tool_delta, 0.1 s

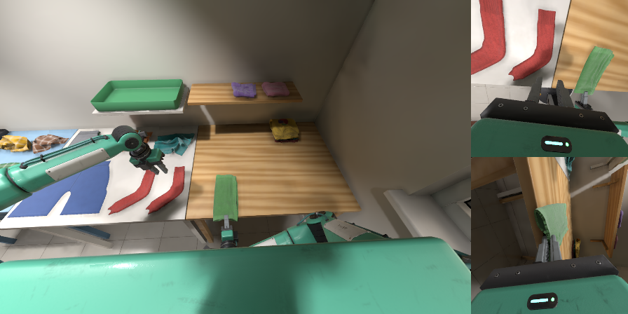R -43 778 236, -11 31 95, -3 -95 31, 5. L -326 580 379, 17 99 2, 98 -17 5, 30. Base. Head -3 52. Camera 792, 0 78 62, 100 0 0

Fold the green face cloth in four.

R500513498507499501498 B500500500
